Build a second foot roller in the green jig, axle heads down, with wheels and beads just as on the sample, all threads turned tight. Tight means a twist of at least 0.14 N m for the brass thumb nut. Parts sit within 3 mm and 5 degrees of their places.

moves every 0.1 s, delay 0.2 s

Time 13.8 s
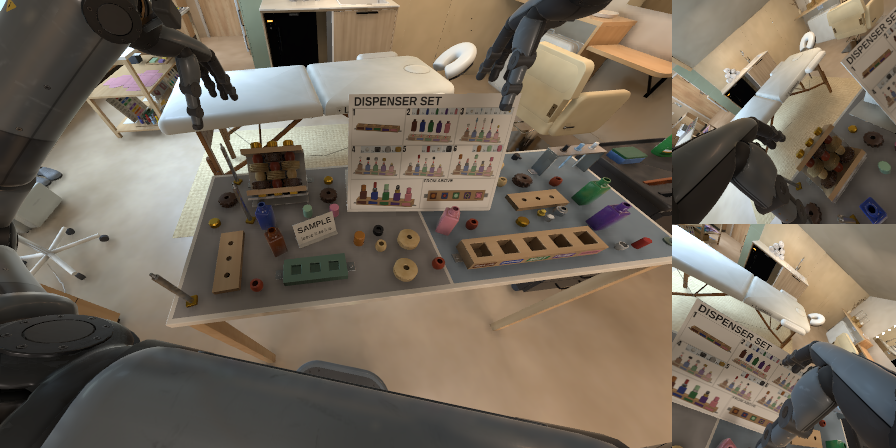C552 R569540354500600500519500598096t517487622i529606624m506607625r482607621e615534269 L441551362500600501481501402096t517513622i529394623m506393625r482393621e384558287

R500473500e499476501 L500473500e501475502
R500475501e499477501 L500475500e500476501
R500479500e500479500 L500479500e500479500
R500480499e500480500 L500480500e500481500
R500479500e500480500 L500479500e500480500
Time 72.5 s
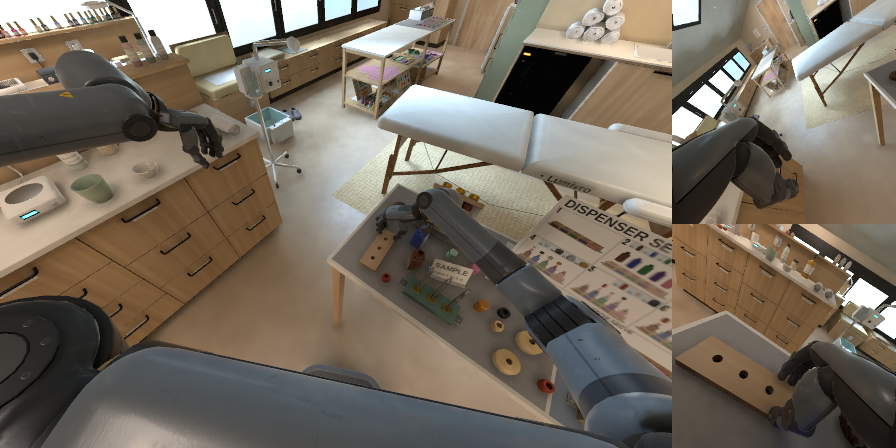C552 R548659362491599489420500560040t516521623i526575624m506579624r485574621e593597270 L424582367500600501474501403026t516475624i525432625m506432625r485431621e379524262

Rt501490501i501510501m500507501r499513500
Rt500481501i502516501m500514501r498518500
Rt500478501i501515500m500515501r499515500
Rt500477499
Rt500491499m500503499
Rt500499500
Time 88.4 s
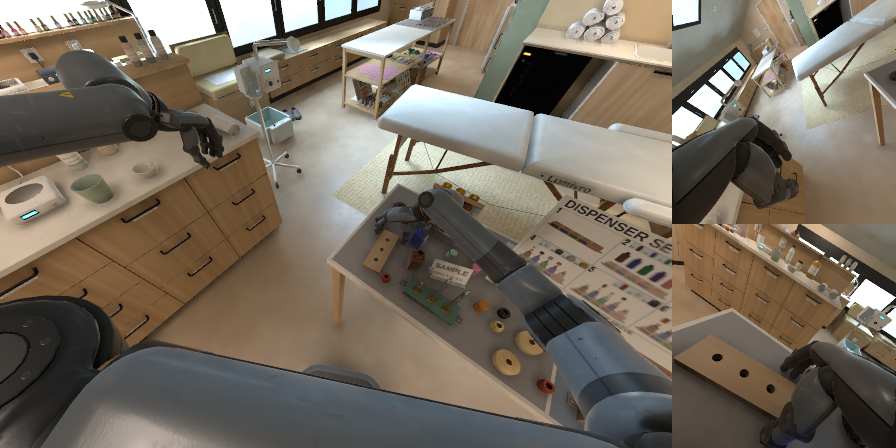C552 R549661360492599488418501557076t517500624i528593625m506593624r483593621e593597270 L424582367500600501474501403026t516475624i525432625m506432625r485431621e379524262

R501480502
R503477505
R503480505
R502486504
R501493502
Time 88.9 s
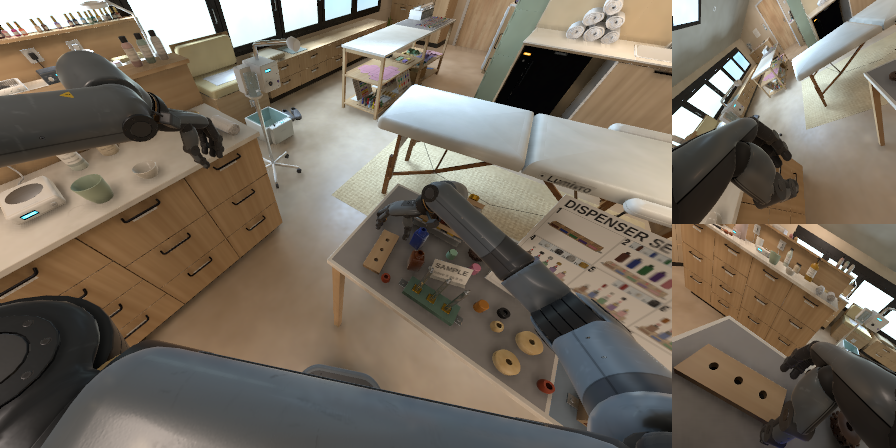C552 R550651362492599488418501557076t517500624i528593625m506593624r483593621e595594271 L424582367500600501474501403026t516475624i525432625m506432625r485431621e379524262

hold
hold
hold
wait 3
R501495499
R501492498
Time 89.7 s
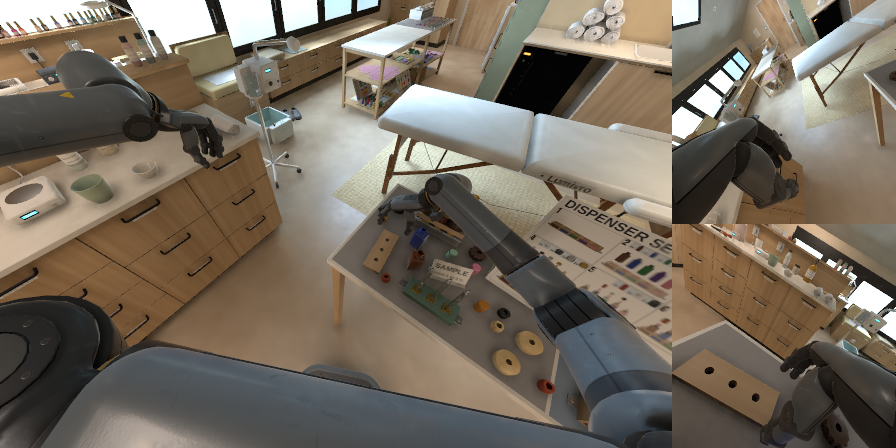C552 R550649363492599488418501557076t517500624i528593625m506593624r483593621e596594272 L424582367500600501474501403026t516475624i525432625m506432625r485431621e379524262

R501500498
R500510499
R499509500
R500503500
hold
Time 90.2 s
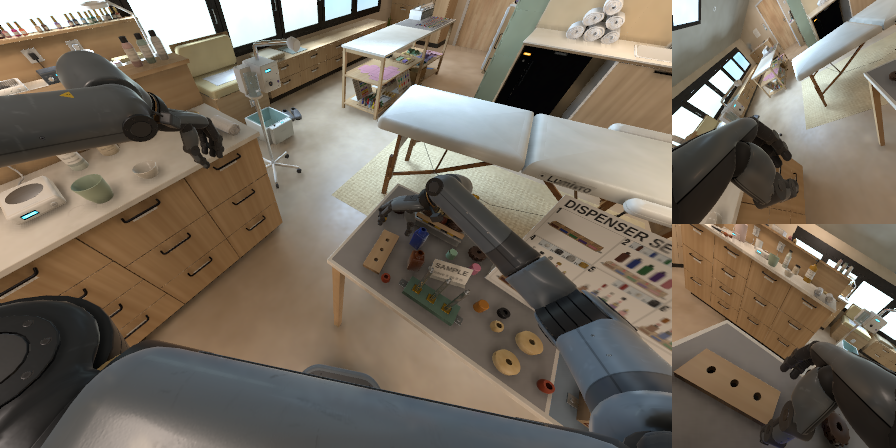C552 R550650362492599488418501557076t517500624i528593625m506593624r483593621e596594271 L424582367500600501474501403026t516475624i525432625m506432625r485431621e379524262

hold
hold
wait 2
R499504500499499500500
R498508499
R496513498500499500500
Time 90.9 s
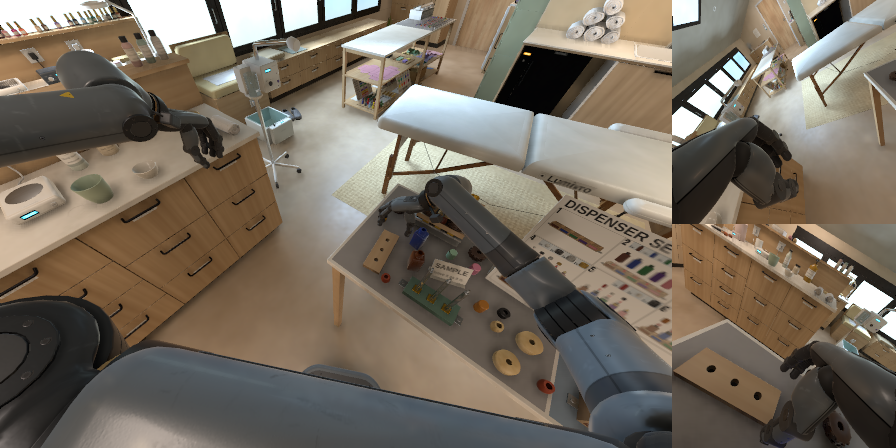C552 R550651362492599487417501556076t517500624i528593625m506593624r483593621e595594271 L424582367500600501474501403026t516475624i525432625m506432625r485431621e379524262

R495519497500498500500
R496520498
R498517499
R500512500
R500507500
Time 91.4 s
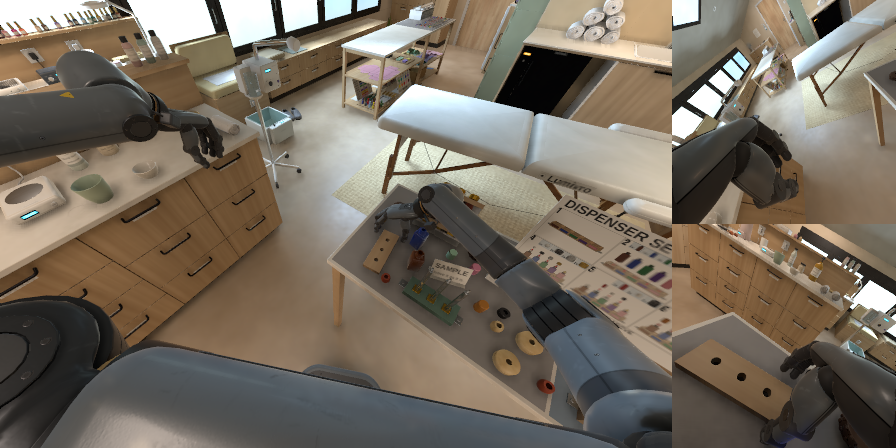C552 R548660361492599486416501554076t517500624i528593625m506593624r483593621e592597272 L424582367500600501474501403026t516475624i525432625m506432625r485431621e379524262

hold
R500501499
Rt500501500i500498500m500497501r500497500
Rt500507500i499492500m500491501r501491500
Rt500511500i499489500m500488501r501488500
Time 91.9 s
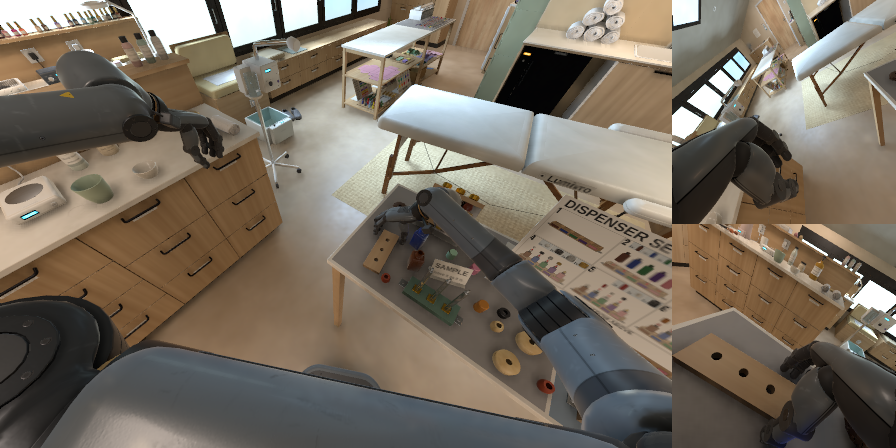C552 R548662361492599487416501555075t517501624i528593625m506593624r483593621e591597272 L424582367500600501474501403026t516475624i525432625m506432625r485431621e379524262

Rt500510500i499489500m500488500r501488500 L500500500
R501501500500500499500t500510500i499490500m500489500r500495500
Rt500503500i500496500m500494500r500495500
Rt500505500m500499500 L500500500
Rt501518498i499492499m500496499
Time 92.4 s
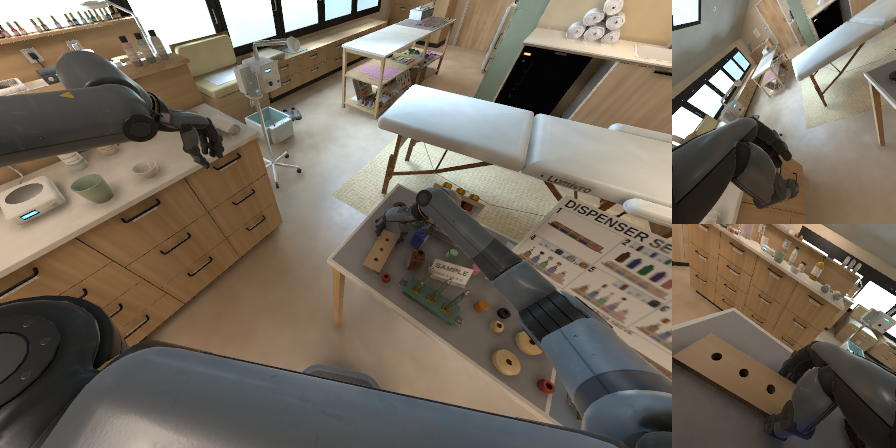C552 R548662361493599487416501554055t517509624i527580625m506581625r485579621e592597272 L424582367500600501474501403026t516475624i525432625m506432625r485431621e379524262

Rt502531495i499485498m500493498
Rt502532494i499483497m500491498
R501501500t503533492i498479496m500487497r500498500
Rr500496500
Rm500486497
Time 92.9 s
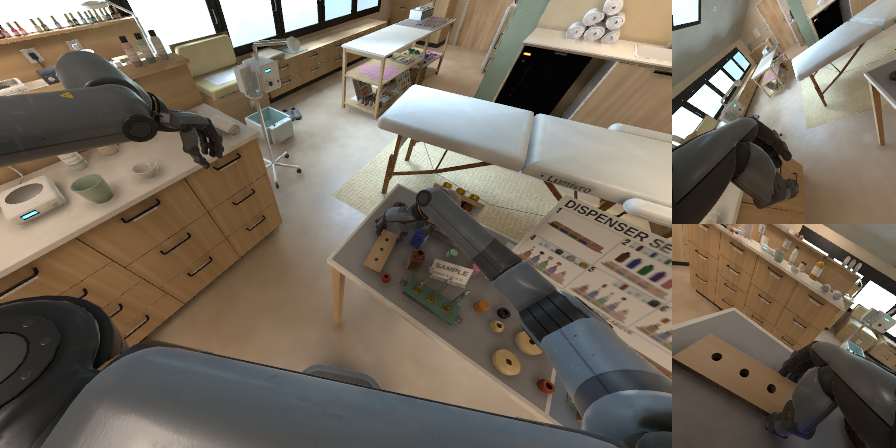C552 R548662361493599487416501554052t516513624i527581625m506582625r485576621e592597272 L424582367500600501474501403026t516475624i525432625m506432625r485431621e379524262

hold
hold
R501493500t504530494i498480497m500487498
R500483500t504529495i498481497m500488498
R495472498500503500500t504527495i499482497
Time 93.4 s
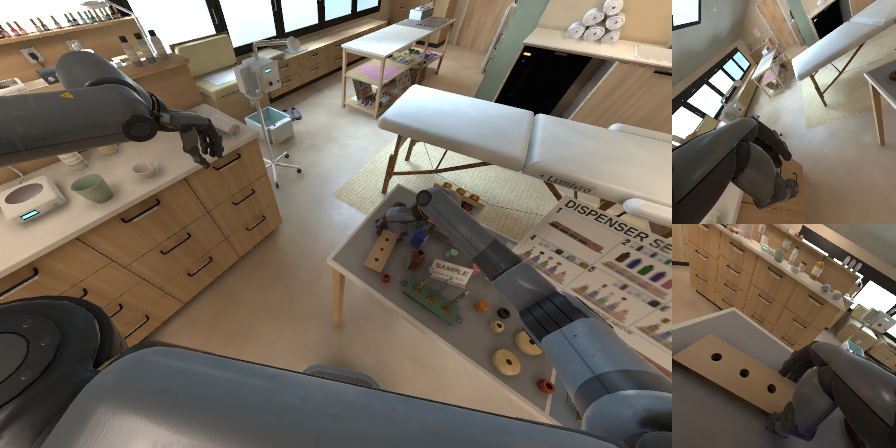C552 R549660361493599487416501555052t516512623i527580625m506581625r485573621e592597271 L424582367500600501474501403026t516475624i525432625m506432625r485431621e379524262

R488465494500506500500t504526495i499483497m500489498e515495492
R480465489500511500500t504525496i499484497
R473467485500516500500m500490498
R470469483499518500500
R469470484499517501500
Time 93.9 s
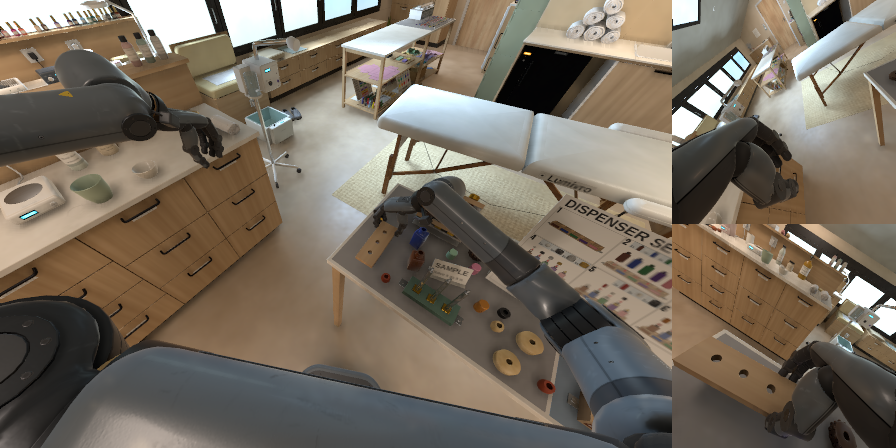C552 R539642356491599489429501570052t517512624i527580625m506581624r485573621e598596266 L424582367500600501474501403026t516475624i525432625m506432625r485431621e379524262

R468471484500517501500t503528495i499483497m500490498
R469471484500518500500t503530494i499482497
R469470484499518500500t503531494m500489498
R469470484499518500500
R469470484500517500500
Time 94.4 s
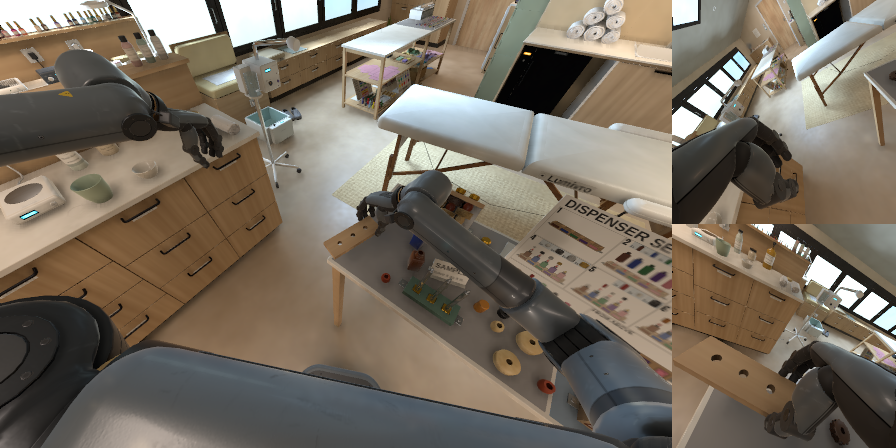C552 R523627349489599492453501588052t517512624i527580625m506581624r485573621e596600263 L424582367500600501474501403026t516475624i525432625m506432625r485431621e379524262

R469469484500517500500
R470471484500517500500
R473473486500515500500
R480480490500511500500
R488488493500507500500
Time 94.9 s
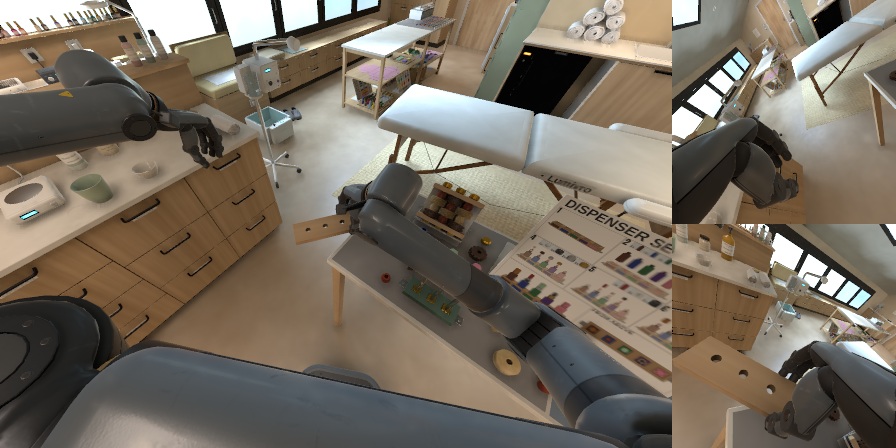C552 R506610340487599497486501599052t516512624i527580625m506581624r485573621e584603271 L424582367500600501474501403026t516475624i525432625m506432625r485431621e379524262

R494495497
R499499499
hold
hold
R500499500 B500500499
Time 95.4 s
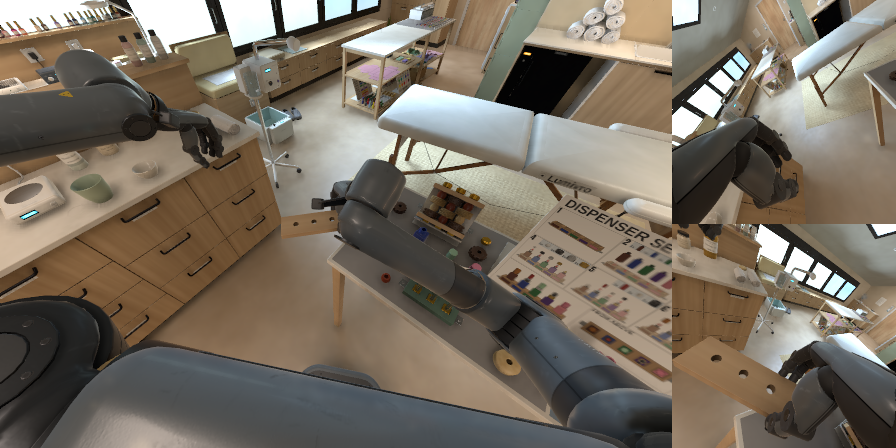C552 R503608339487599498490501600052t516512624i527580625m506581624r485573621e580603273 L424582367500600501474501403026t516475624i525432625m506432625r485431621e379524262

B500500494
B500500484
B500500472
R502500500 L503500501 B500500460
B500500451
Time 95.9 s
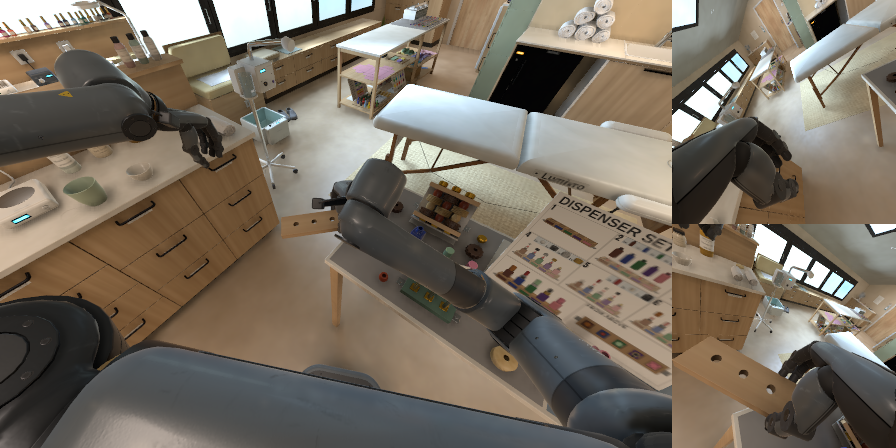C552 R503608339487599498490501600052t516512624i527580625m506581624r485573621e580603275 L424582367501600501474501403026t516475624i525432625m506432625r485431621e379524260

R502500500 B500500443
L501499500 B500500436
R501499499500501500500 B500500430
B500500426
R501500500 B500500423
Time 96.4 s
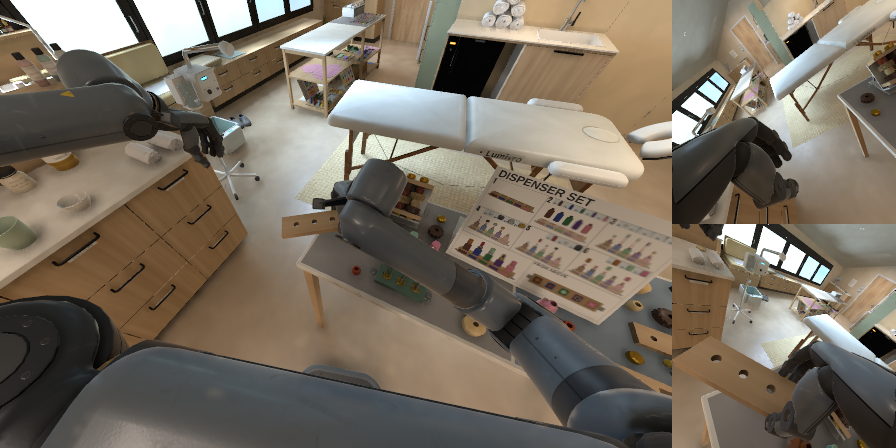C552 R504608339487599498491501600052t516512624i527580625m506581624r485573621e580603273 L425582367501600501474501403026t516475624i525432625m506432625r485431621e379524262

R501500500 L502500500 B500500422
B500500422
B500500424
B500500428
B500500435
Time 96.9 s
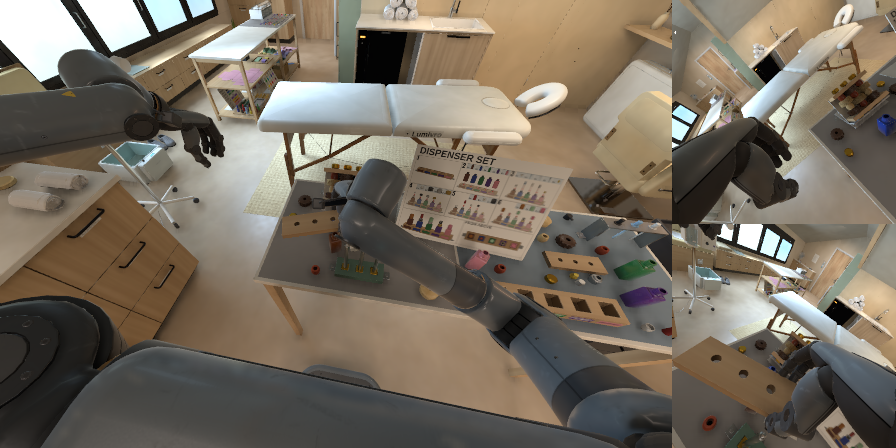C552 R504608339487599498491501600052t516512624i527580625m506581624r485573621e578603275 L425582368500600501474501403026t516475624i525432625m506432625r485431621e378524259

L499499499 B500500442
B500500450
L499500499500500500500 B500500460
R499499500 L499500499 B500500470
R498499500 L498500499 B500500481
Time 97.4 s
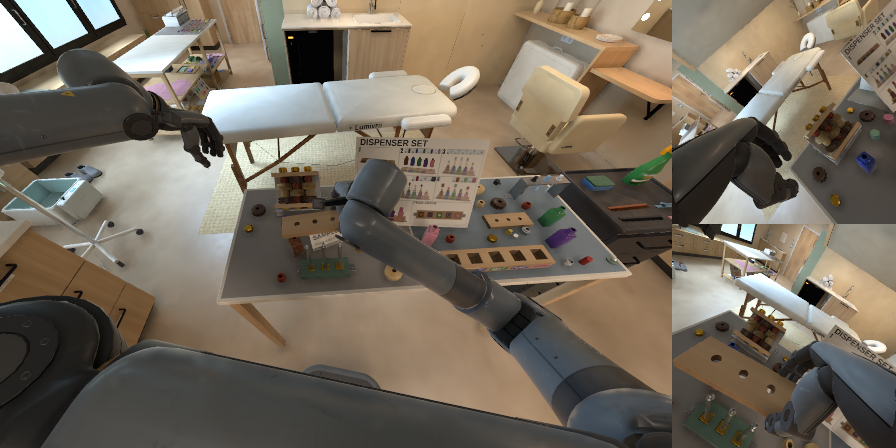C552 R504608339487599498491501600052t516512624i527580625m506581624r485573621e580603273 L425582367500600501474501403026t516475624i525432625m506432625r485431621e379524262

B500500492
R498500499 L498500499
hold
hold
Rt504530494
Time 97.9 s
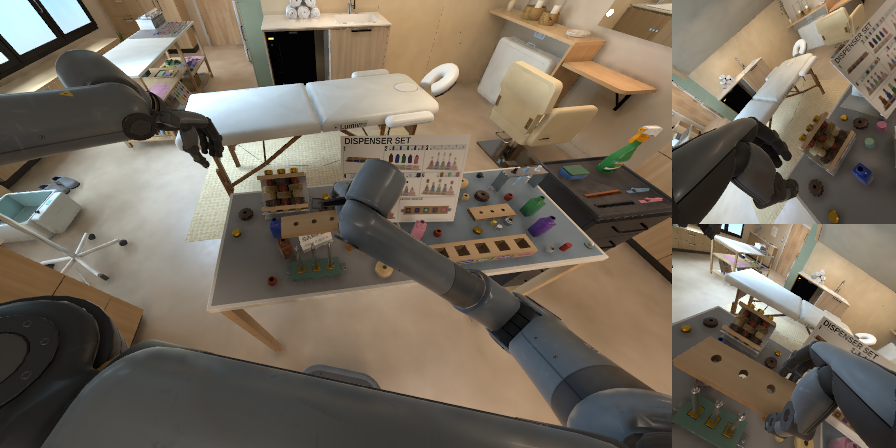C552 R503608339487599498491501600052t516512624i527580625m506581624r485573621e580603273 L424582367500600501474501403026t516475624i525432625m506432625r485431621e379524262

hold
hold
hold
R496509499500499500500
R494518499
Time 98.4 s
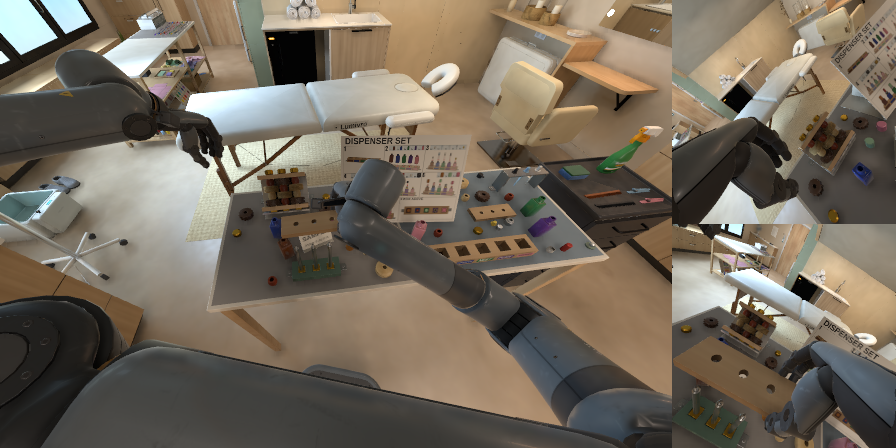C552 R503608339487599498491501600052t517512624i527580625m506581624r485573621e580603273 L424582367500600501474501403026t516475624i525432625m506432625r485431621e379524262

R496519499
R499515499
R500508500
R500503500
hold
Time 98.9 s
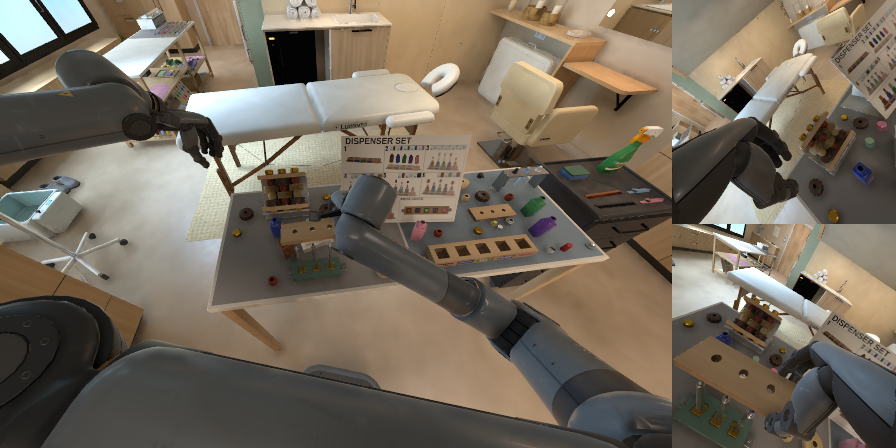C552 R501616339487599498490501600052t517512624i527580625m506581624r485573621e580605271 L424582367500600501474501403026t516475624i525432625m506432625r485431621e379524262

hold
hold
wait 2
R501501497499500502500
R501504493
R501507488499500503500
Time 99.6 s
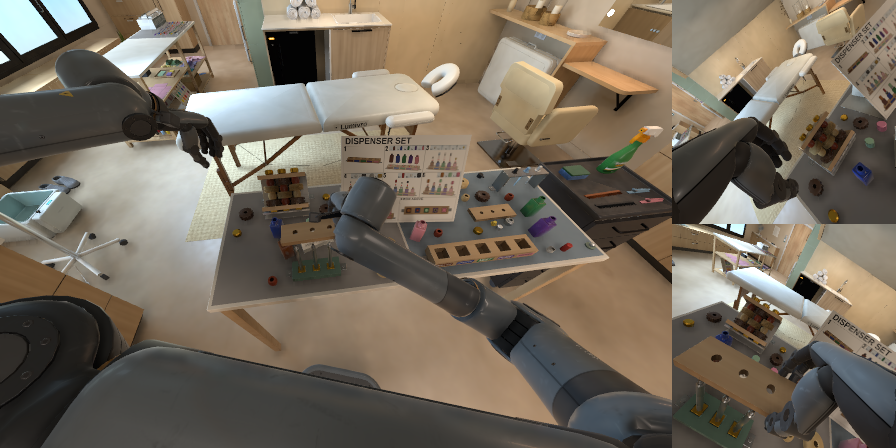C552 R502617338486599497490501600052t517512624i527580625m506581624r485573621e580605270 L424582367500600501474501403026t516475624i525432625m506432625r485431621e379524262

R501509486498500504500
R501509490499500503500
R500507496
R500504500
hold
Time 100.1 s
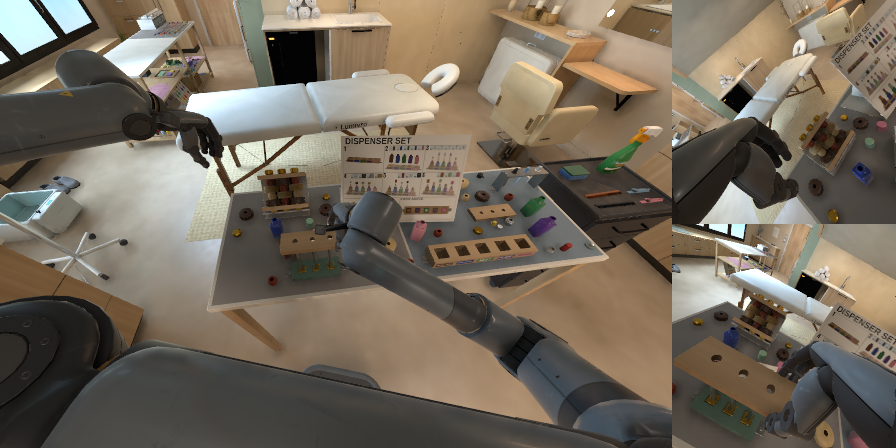C552 R502621334482598496490502599052t517512624i527580625m506581624r485573621e582608264 L424582367500600501474501403026t516475624i525432625m506432625r485431621e379524262

hold
hold
hold
R500501499500500501500
R499504499
R499507500
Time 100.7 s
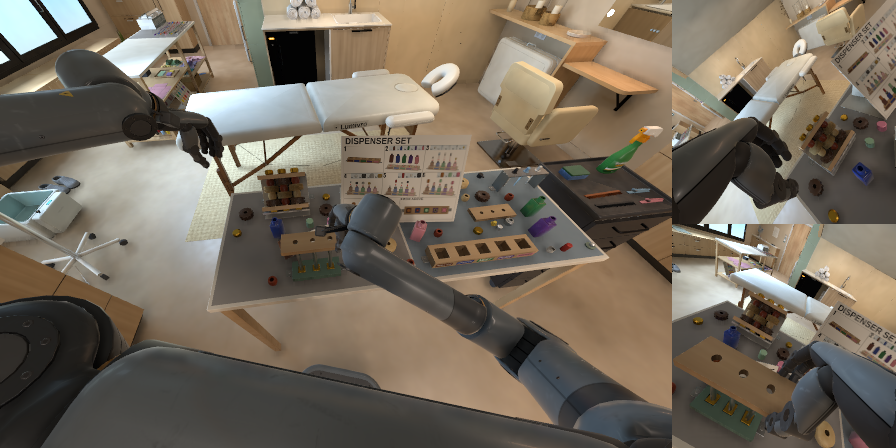C552 R502621334482598496490502599052t517512624i527580625m506581624r485573621e582609264 L424582367500600501474501403026t516475624i525432625m506432625r485431621e379524262

R500508500
R501508500
R501510500
R500517499
R500525499
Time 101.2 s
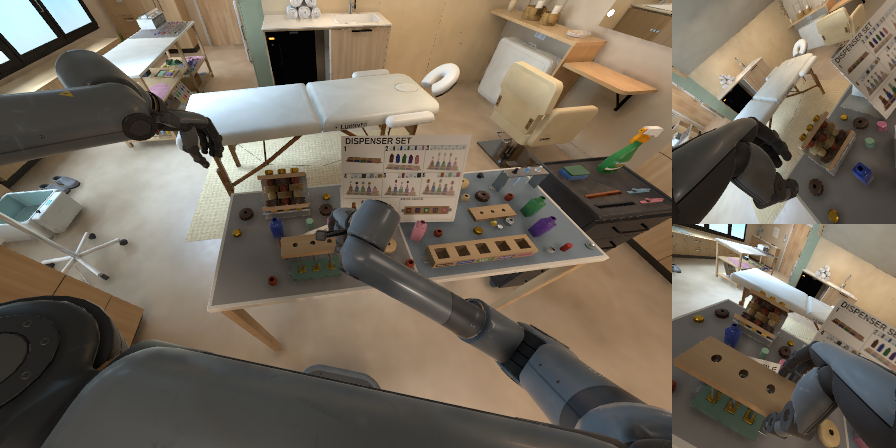C552 R501626334481598496490502599052t517512624i527580625m506581624r485573621e583609262 L424582367500600501474501403026t516475624i525432625m506432625r485431621e379524262

R501529500
R501531500e503503491
R500532500e503503492
R500532499
R500531499
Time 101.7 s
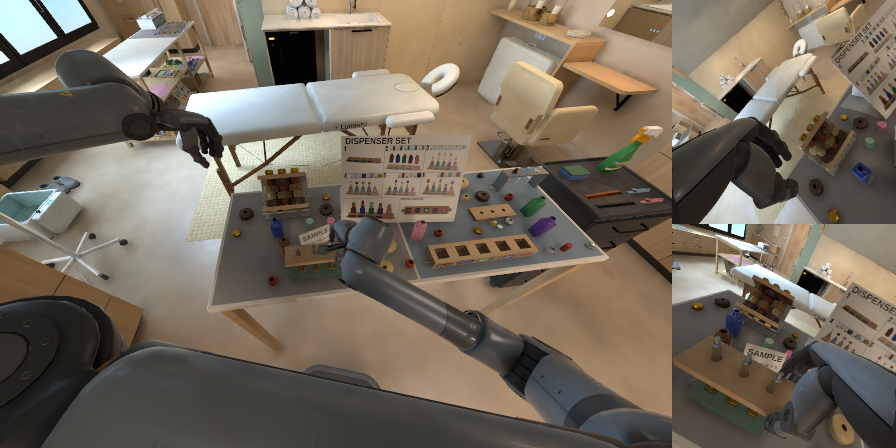C552 R502642333482598496490503599052t517512624i527580625m506581624r485573621e584611257 L424582367500600501474501403026t516475624i525432625m506432625r485431621e379524262

R500530499
R500522500
R500514500
R500506500
hold
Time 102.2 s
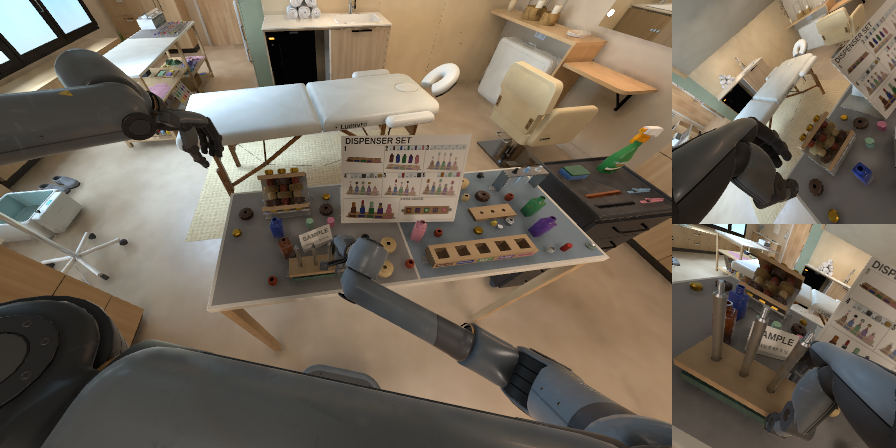C552 R502655333482598496490503599052t517512624i527580625m506581624r485573621e583614253 L424582367500600501474501403026t516475624i525432625m506432625r485431621e379524262

hold
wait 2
Rt501515498i499491499m500495499
Rt500499500i500499500m500499500
Ri500501500m500501500r500501500
Rt500499500i500502500m500502500r500502500
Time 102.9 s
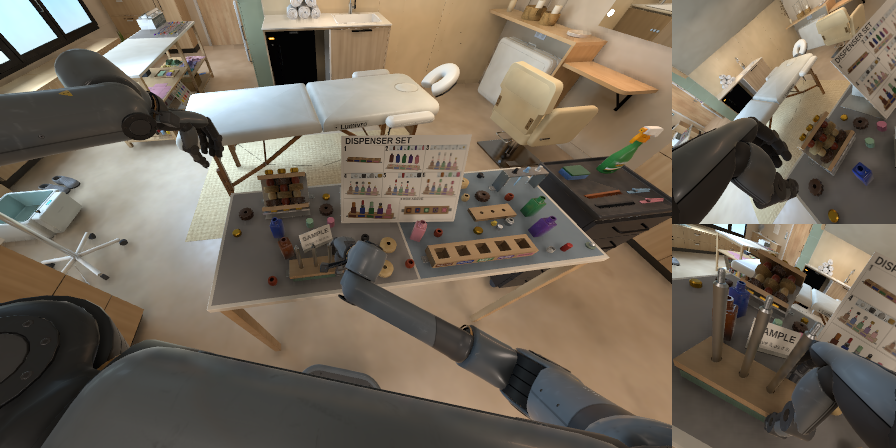C552 R502656333482598496490502599054t517510623i527581625m506581624r485573621e583614253 L424582367500600501474501403026t516475624i525432625m506432625r485431621e379524262

Rt500499500i500502500m500503500r500503500
Rt500498500i500503500m500503500r500504500
Rt500492500i501507500m500507500r499512500
Rt500495500m500505500r499513500
Ri500504500
hold
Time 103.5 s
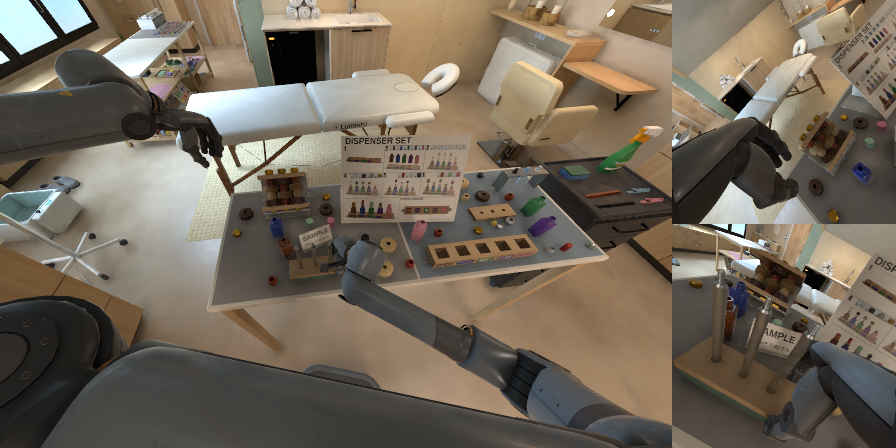C552 R502656333481598496490502599065t517505624i527587625m506587624r484582621e583614253 L424582367500600501474501403026t516475624i525432625m506432625r485431621e379524262

R500497499t500501500
R500490500
R500480500
R500467500e503494510
R500458500e503492513
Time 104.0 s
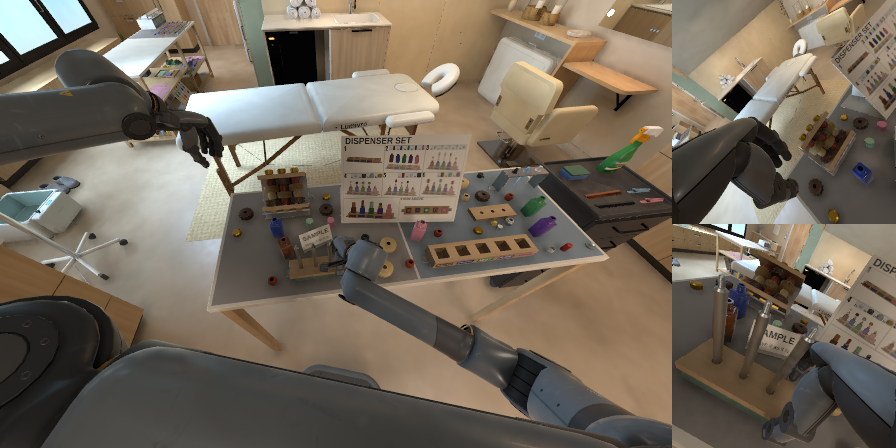C552 R502652333481598496490502599068t517504624i527589625m506589624r484589621e583613253 L424582367500600501474501403026t516475624i525432625m506432625r485431621e379524262

R500455500e501493515
R500453500
R500452501
R505461501500498499500t500506500i500495500m500494500r501494500
R516476501500495498500t500511500i499489500m500489500r501489500
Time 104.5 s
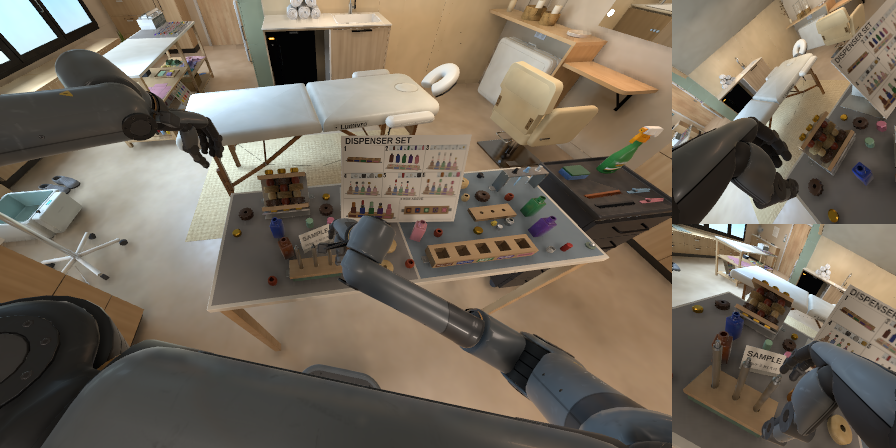C552 R502627333481598496490502599068t517504624i527589625m506589624r484589621e583609261 L424582367500600501474501403026t516475624i525432625m506432625r485431621e379524262

R529494502500493497500t500511500i499489500m500489500r501489500
R541510504501490497500t500508500i500496500m500498500r500495500
R547519504502488496500t500499500i500499500m500499500
R549522504502487496500t500499500i500498500m500499500r500499500
R548521504501487496500t501511498i499491499m500495499
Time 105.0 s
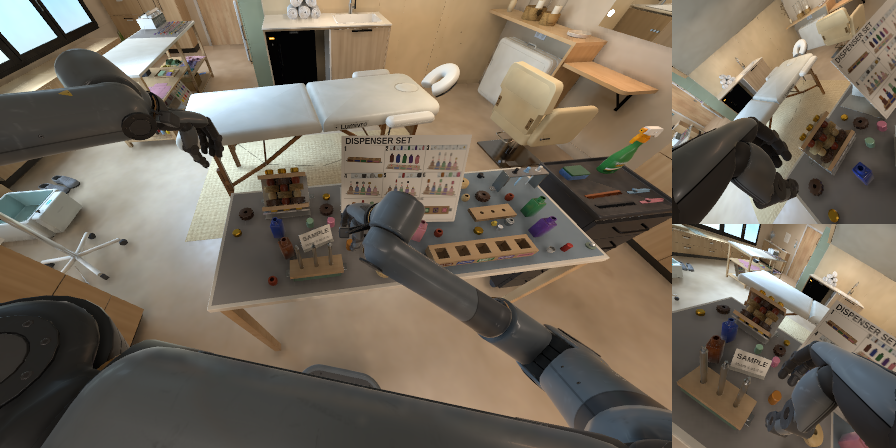C552 R516624335486599495477502597047t517516624i526579625m506579625r485578621e596605256 L424582367500600501474501403026t516475624i525432625m506432625r485431621e379524262

R548521504502488496500t500502500i500498500m500498500
R548521504503488496500t500506500i500497500m500498500
R549521503502488496500t499496501i500504501m500501501
R548521503502488497500i500502500
R547521504503488497500
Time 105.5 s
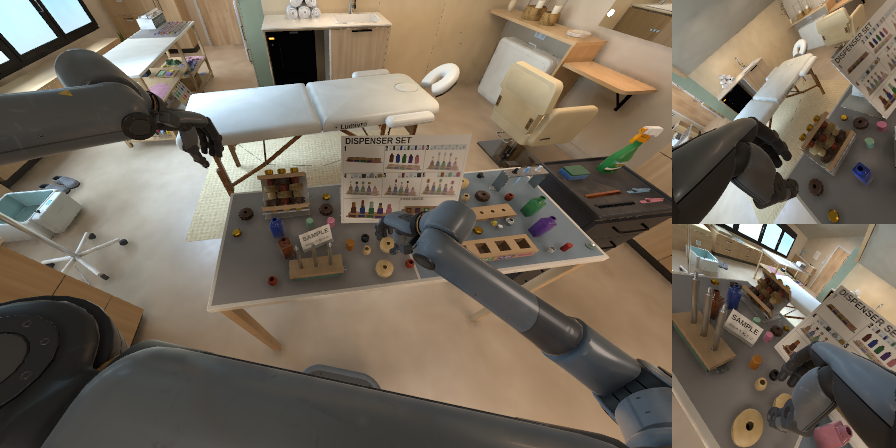C552 R543636336495600497454501589039t517520623i526574625m506576624r485577621e611594244 L424582367500600501474501403026t516475624i525432625m506432625r485431621e379524262

R538522503503490497500t500498500
R522523502501494498500
R508519500500498499500
R502509500
hold
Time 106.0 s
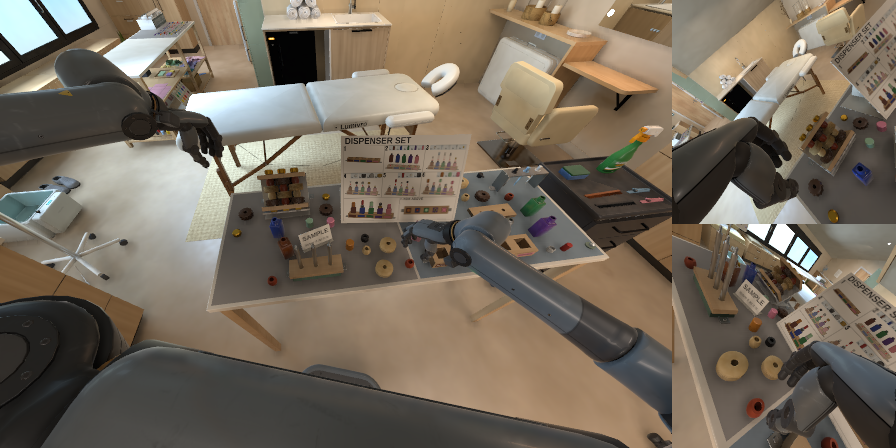C552 R562649337500600500439500580044t517516624i526577625m506577625r485577621e616589239 L424582367500600501474501403026t516475624i525432625m506432625r485431621e379524262

hold
hold
hold
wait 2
R498503497
R497507495
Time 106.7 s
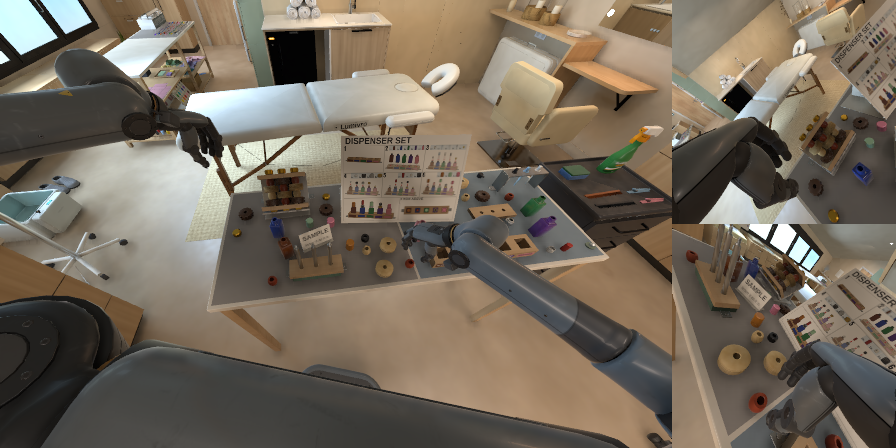C552 R562649337500600500440500580044t517516624i526577625m506577625r485577621e616589239 L424582367500600501474501403026t516475624i525432625m506432625r485431621e379524262

R496513493
R495517492
R496518494
R499517498
R500512500
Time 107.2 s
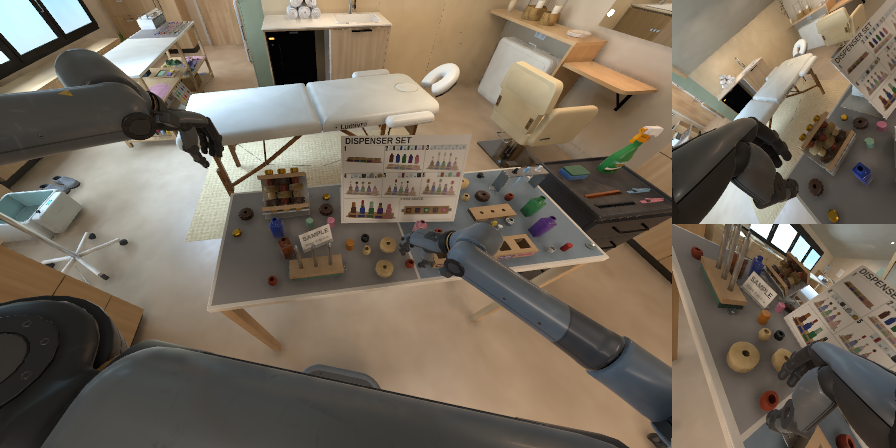C552 R560656334500600500440500580044t517516624i526577625m506577625r485577621e614592237 L424582367500600501474501403026t516475624i525432625m506432625r485431621e379524262

R500507500
R500503500
hold
hold
Rt500503500i500497500m500497500r500497500
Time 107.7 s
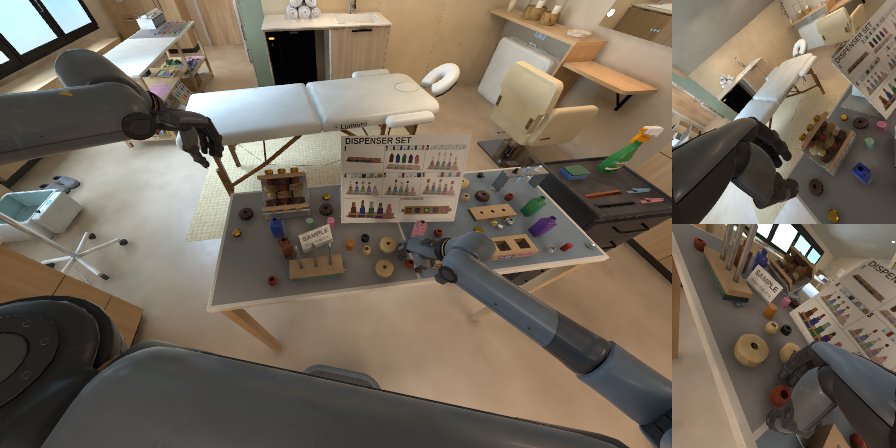C552 R560660334500600500440500580044t517516624i526577625m506577625r485577621e613594237 L424582367500600501474501403026t516475624i525432625m506432625r485431621e379524262

Rt500509500i499492500m500491500r501492500
Rt500513500i499488500m500487500r501488500
Rt500512500i499488500m500487500r501488500
Rt500510500i499494500m500494500r501493500
Rt500500499i500499499m500499499r501494500
Rt501505498i500498499m500498498r500496500
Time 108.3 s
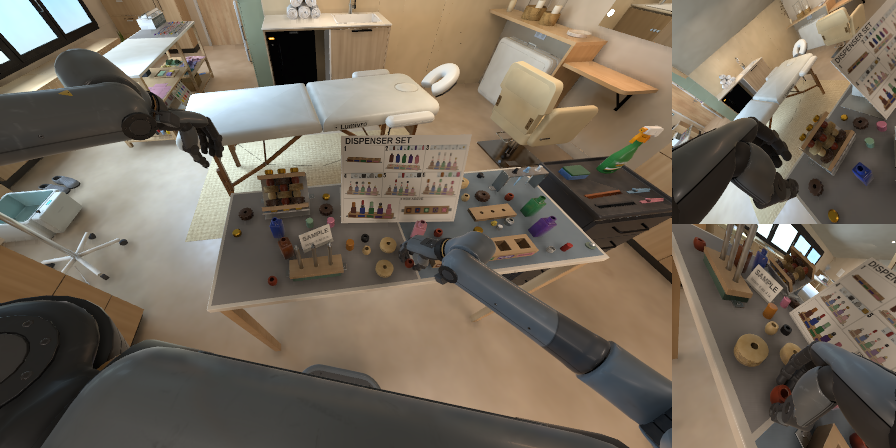C552 R560660334500600500440500580022t516526624i525565625m506565626r486565621e613594237 L424582367500600501474501403026t516475624i525432625m506432625r485431621e379524262

Rt501508497i500495498m500497498
Rt501511497i500494499m500496499
hold
Rr500499500
Rm500495498
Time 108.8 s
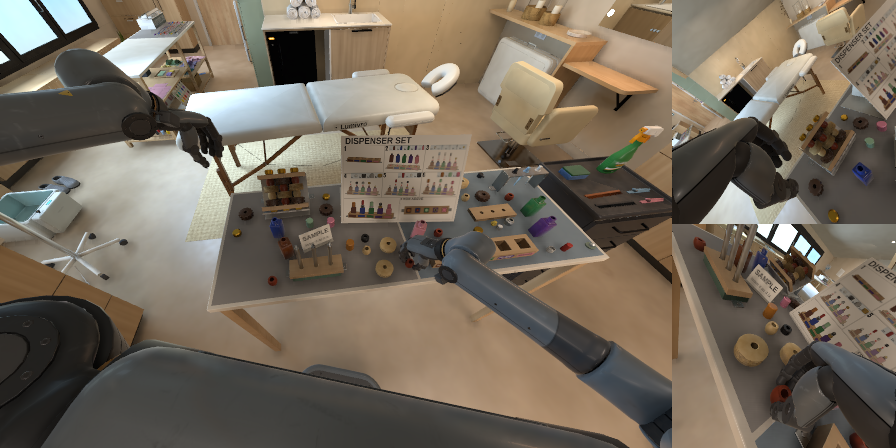C552 R560660334500600500440500580021t516528623i525565625m506566625r486560621e613594237 L424582367500600501474501403026t516475624i525432625m506432625r485431621e379524262

Rt502509498i499494498
R500499500
R500492500
R499482500
R494470503
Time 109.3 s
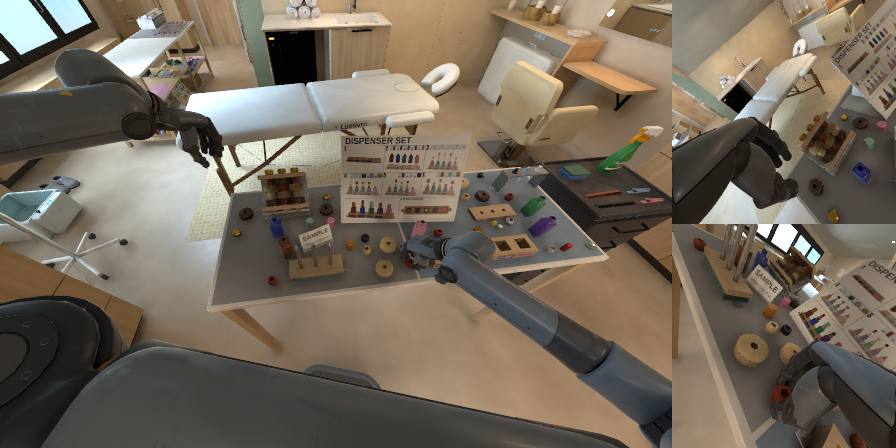C552 R560660334500600500440501580021t517527623i525565625m506565625r486559621e613593237 L424582367500600501474501403026t516475624i525432625m506432625r485431621e379524262

R488462506500502500500t501506499i500496499m500497499
R480460512500503500500e500495517
R473461516500504500500t501507499
R470461518500505500500t501508498
R468461517500505501500
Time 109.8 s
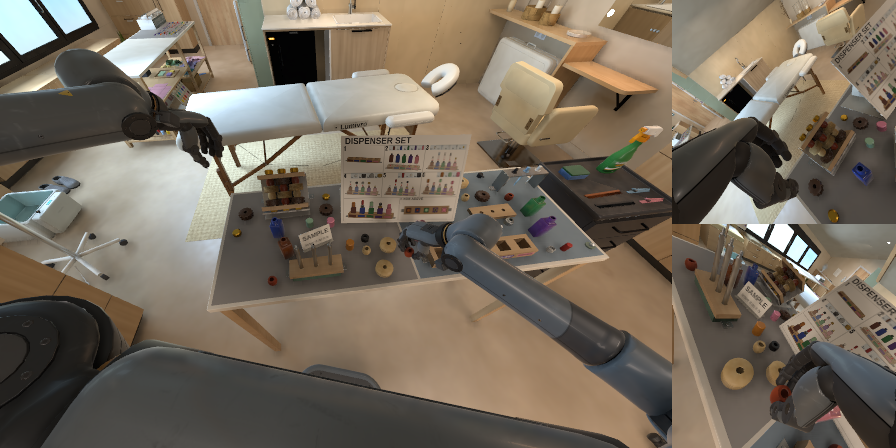C552 R554642338500600500442500582022t517527623i525565625m506565625r486559621e614591244 L424582367500600501474501403026t516475624i525432625m506432625r485431621e379524262

R469462516500505500500t501509498i500495499m500496499
R468464515500505500500
R466467511500505500500
R465472506500505500500t501509498
R463477500500506500500t501510498i500494499
